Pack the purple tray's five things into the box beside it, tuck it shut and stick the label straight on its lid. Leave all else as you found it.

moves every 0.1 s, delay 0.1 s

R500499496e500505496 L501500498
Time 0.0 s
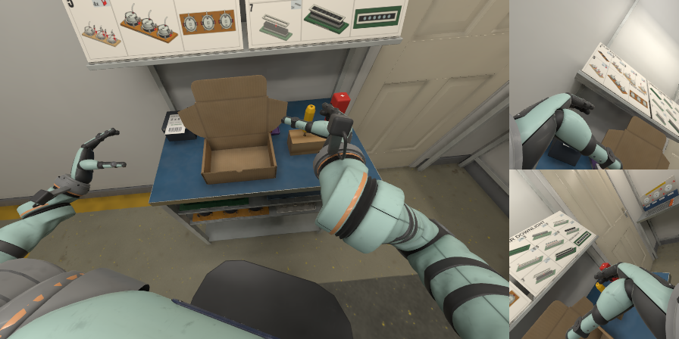C556 R521555320446517582584518551081t513490603i518589604m503589605e576594269 L406583328590502543540532414081t513510603i518411604m503411605e371573217

R509504503505500500500e509517480 L503504499501498504500
R520510510514497501500e527528459 L506508501502494511500
R530515510520495505500 L509510501502492515500
R536518506523494510500 L510510501502491516500
R538516500525493507500 L508510502502491516500
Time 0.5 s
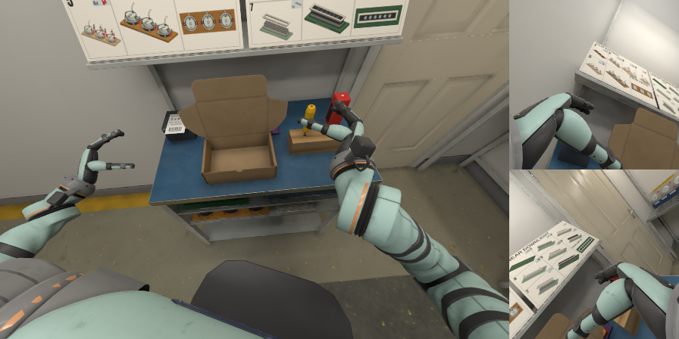C556 R529558324443501582582511557081t513490603i518589604m503590605e586603253 L408586329586514550541539418081t513510603i518411604m503411605e373576215

R536513494526494500500 L506511502501492516500
R526509489525495494500 L506512502501492516500
R514505486523494489500e496511464 L506511502501492516500
R505501483521493488500e483516472 L505510502501493515500
R499499482519492490500e473518480 L504508502500494513500
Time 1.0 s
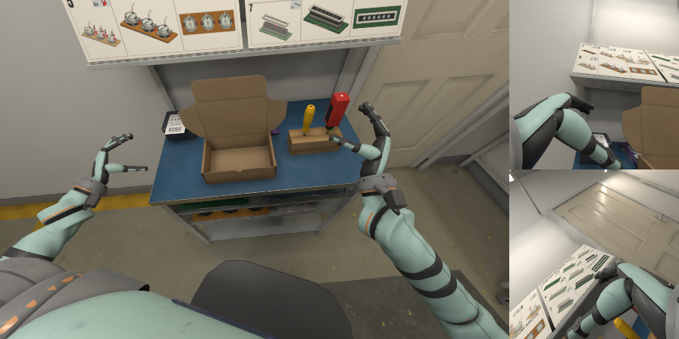C556 R544562321431468565572476565081t513490603i518589604m503590605e596610223 L412594332567538564539556426081t513510603i518411604m503411605e378585213

R497500482517493490500e510494497 L504508502500494513500
R500502479516493487500e547467508 L504508502500493514500
R504503475518492485500 L505508502500493516500
R503510476516492481500 L505508502500493517500
R499517480514494477500 L504508502499493516500
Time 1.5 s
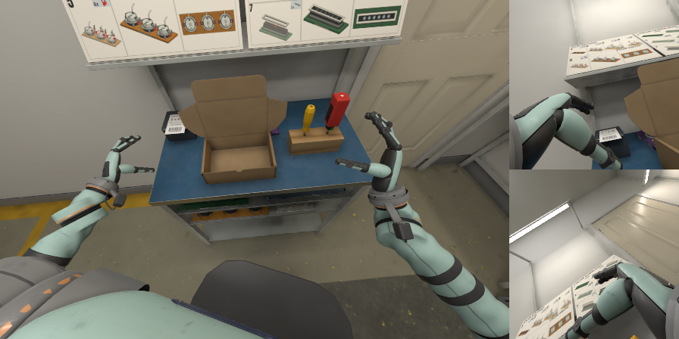C556 R544564309415470544553440560081t513490603i518589604m503590605e606603216 L413599334544554571531566431081t513510603i518411604m503411605e383591213

R496521484512496476500 L503507502499493516500
R493524487511497475500 L502507503499493516500
R492525490510498474500 L503507503498492516500
R491526493509499474500 L503506502497492516500
R491526497509499475500 L504505502497493516500e499509525
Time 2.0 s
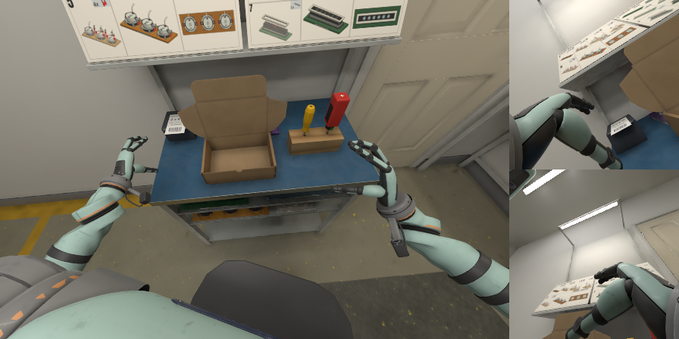C556 R541576303407500536519414548081t513490603i518589604m503590605e620587217 L414602337518564574520572433081t513510603i518411604m503411605e387597216

R491524502509501475500 L504504502497493516500
R492521509508504475500 L503504502496493516500
R494517515508507475500 L502504502496493516500
R498510522508511477500 L502504503495493516500
R503503528508514480500 L502505503493493515500
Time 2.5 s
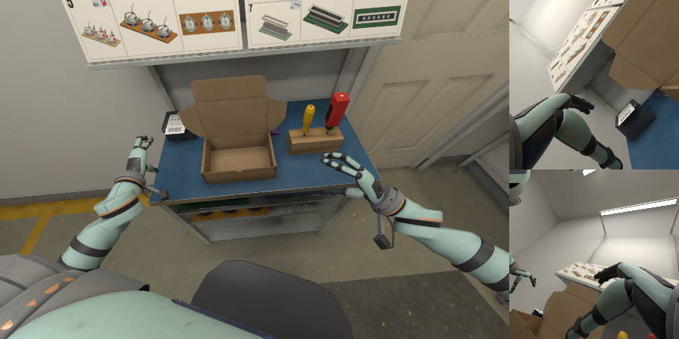C556 R537590308421539547474409532081t513490603i518589604m503590605e622582222 L415605339483570569506571430081t513510603i518411604m503411605e388601223

R509496532506519483500 L501506502492493514500
R515489534504523487500 L501505501491494514500
R521484532501525491500 L502504501491494514500
R524479530499526495500 L502504501490494513500e512513535
R526475526497527498500 L502503500488494512500e513512536
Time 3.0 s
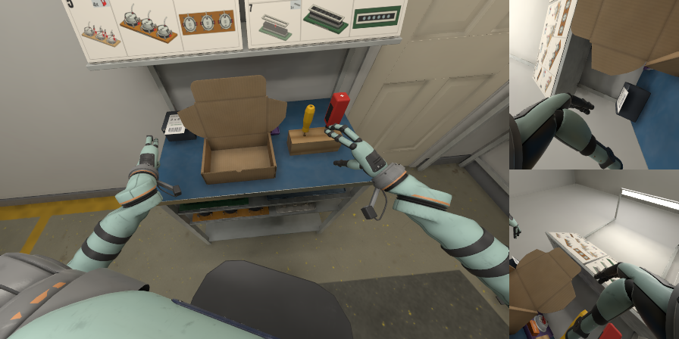C556 R546586328457552574464415539081t513490603i518589604m503590605e616591225 L415607340456571554497559419081t513510603i518411604m503410605e391606233

R528473520494527500500 L503501499487495512500
R529475509490525501500 L504500497487496511500
R528480499486522503500 L504500496486497510500
R523486488482518503500 L504499496485498510500
R517491480482513502500 L504499496486499509500
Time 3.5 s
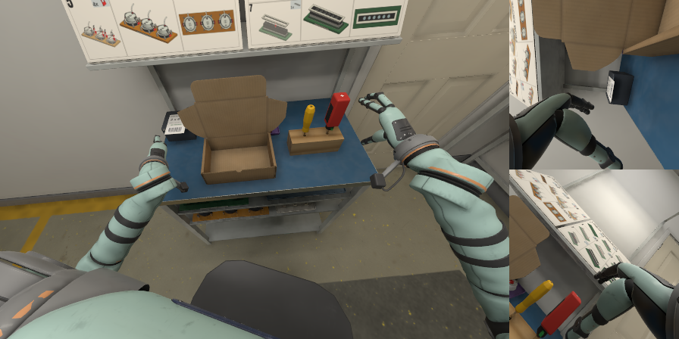C556 R562574335490567574488426566081t513490603i518589604m503590605e605601232 L416607339437571532493536407081t513510603i518411604m503410605e398612245

R508495485489507501500 L502499497491499505500
hold
hold
R499500498499500500500
hold
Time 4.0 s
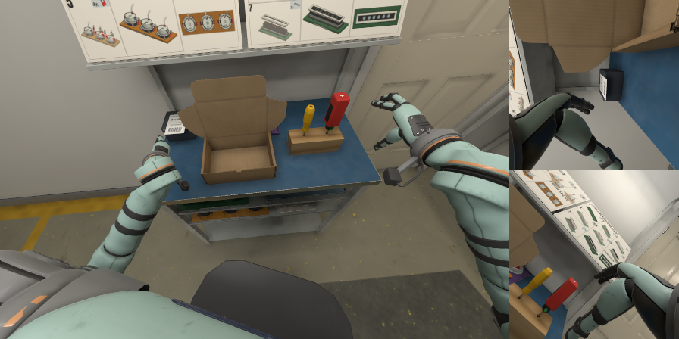C556 R566572330496576565495435576081t513490603i518589604m503590605e607597236 L417607338432569523492525403081t513510603i518411604m503410605e403614250

hold
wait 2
R499500497 L499501498
L499502497
hold
hold
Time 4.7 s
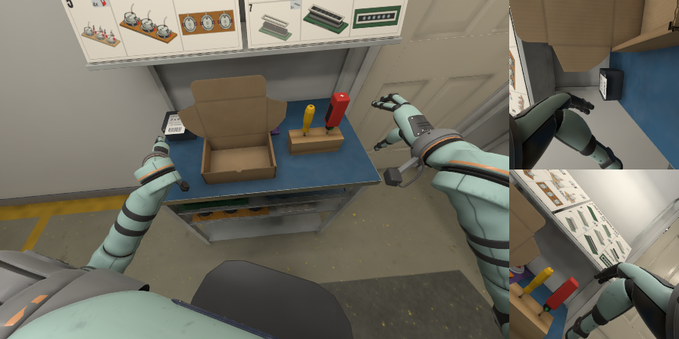C556 R566573330496577564495436577081t513490603i518589604m503590605e607597236 L417607338432569523492525403081t513510603i518411604m503410605e403614250

hold
B499502498
B494506493
B488513486
B483521478
B477527471
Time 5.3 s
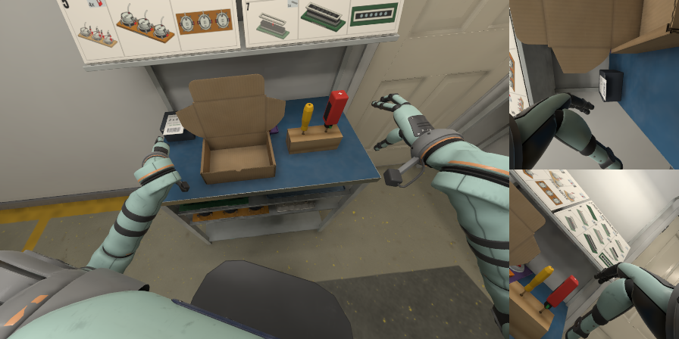C556 R565573329496577564495436577081t513490603i518589604m503590605e605597233 L416607337432569523492524403081t513510603i518411604m503410605e401614249

B472533464
B468539458
L498501499 B464543454
B460547449
L506500501500500501500 B458550446
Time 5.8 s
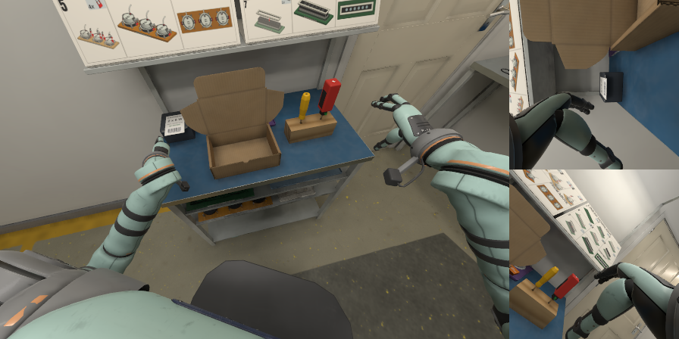C556 R566572330496577564494436576081t513490603i518589604m503590605e610598237 L418608338432570523492525403081t513510603i518411604m503410605e406615251

B458551445
B459552445
B459552445
B459551447
R501501499 B461549450
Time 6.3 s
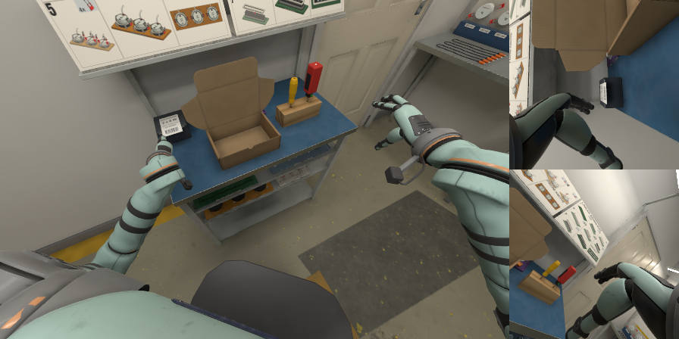C556 R568573332496577564494436577081t513490603i518589604m503590605e610598237 L419608340432569523492525403081t513510603i518411604m503410605e407615254

B464545453
B467540457
B471535463
B476529469
B481522476
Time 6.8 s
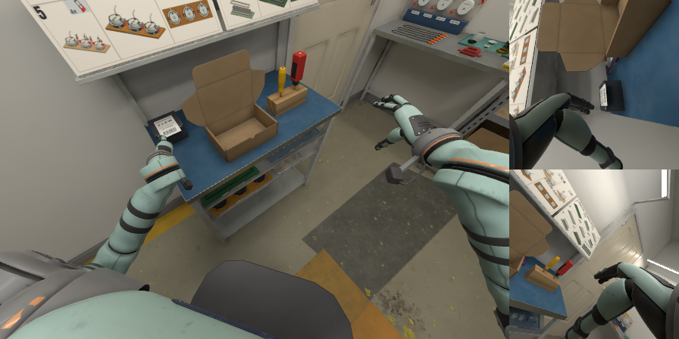C556 R568573332496577564494436577081t513490603i518589604m503590605e609598234 L419608340432569523492525403081t513510603i518411604m503410605e406616254

B486516483
B493509490
B498504496
B498507494
B497516487
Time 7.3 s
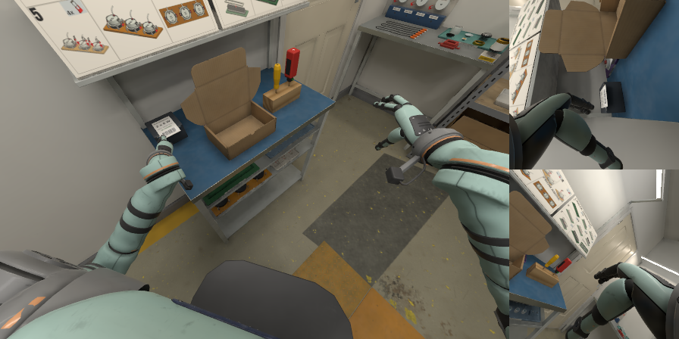C556 R568573331496577564494436577081t513490603i518589604m503590605e611598237 L419608339432569523492525403081t513510603i518411604m503410605e408616254

B495525480
B493533474
B492541468
B491548462
B490553457
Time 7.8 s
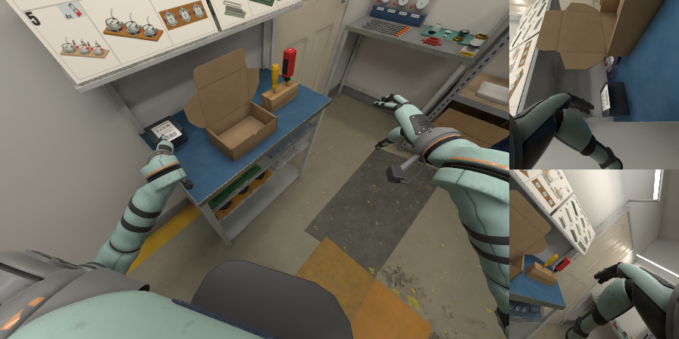C555 R569572333496577564494436576081t513490603i518589604m503590605e614597239 L421608341432570523492525403081t513510603i518411604m503410605e411616257

B490558453
B489563450
B488565448
B488566447
B488567447
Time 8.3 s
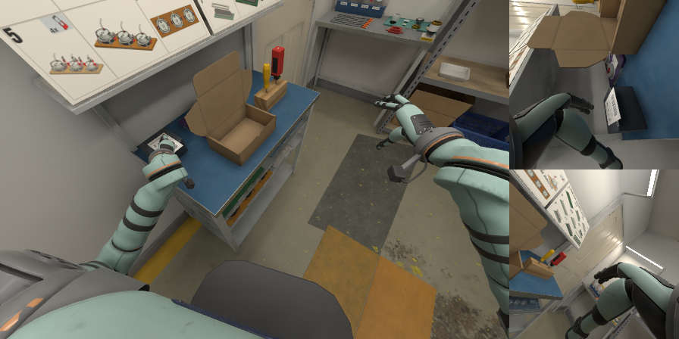C556 R570573333496577564494436577081t513490603i518589604m503590605e610597235 L421607341432569523492525403081t513510603i518411604m503410605e408616259

B489565447
B489563449
B489560453
B489555457
B491548461
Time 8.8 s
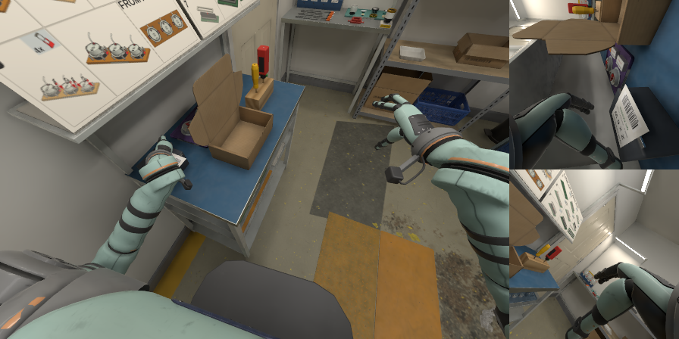C555 R567572332496577564495436576081t513490603i518589604m503590605e609597239 L418607340432569524492525404081t513510603i518411604m503410605e406615256

B492542466
B494535472
B495527478
B496518485
B498509493
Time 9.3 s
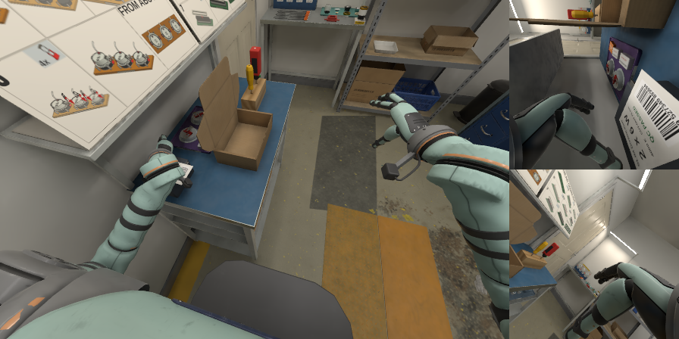C555 R567573334496577564494436577081t513490603i518589604m503590605e609597240 L418608342432569523492524403081t513510603i518411604m503410605e407614256

hold
hold
hold
hold
hold
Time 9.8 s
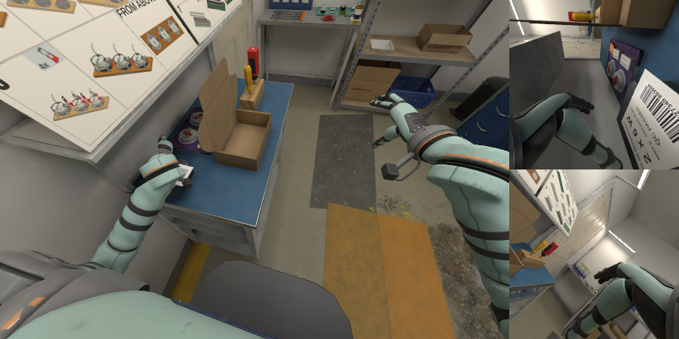C555 R566573334496577564495436577081t513490603i518589604m503590605e607597241 L418607342432569523492525403081t513510603i518411604m503410605e405614257

hold
hold
hold
L501500511496506498500
L502502524493512496500
